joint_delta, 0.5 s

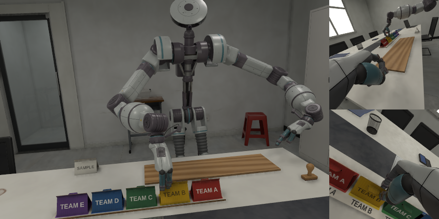R joints 47 39 -41 82 38 -70 31, 753 -319 81, -19 1 -98, 98 -7 -19, 0, tips 21 47 153, 30 67 155, 5 68 154. L joints 21 67 -37 86 129 -55 -71, 502 411 66, -14 -39 -91, -58 78 -24, 0, tips 44 -96 117, 40 -136 150, 7 -50 80. Torso joints 557. Base. Camera 1549 -427 564, -97 15 -21, 16 99 -6

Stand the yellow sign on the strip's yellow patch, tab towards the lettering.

R498498500494498506498502t500498500i500501500m500501500 L501500500500500500501500t500500500i500500500 B500500500
